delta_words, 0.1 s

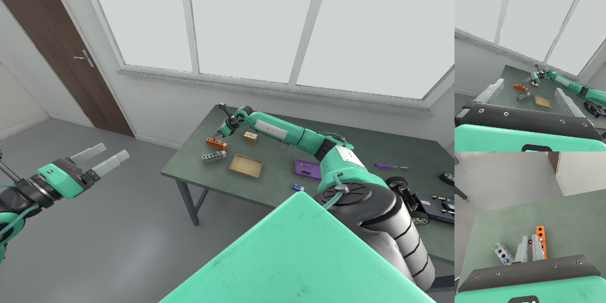R -67 500 639, -68 70 22, 31 0 95, 9. L -301 275 278, 49 7 87, 86 -22 -46, 110. Camera 1404, 0 70 71, 100 0 0

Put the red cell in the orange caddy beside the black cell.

R right 6 down 11 away 19 cw 4 close 9 L right 0 tipaway 0
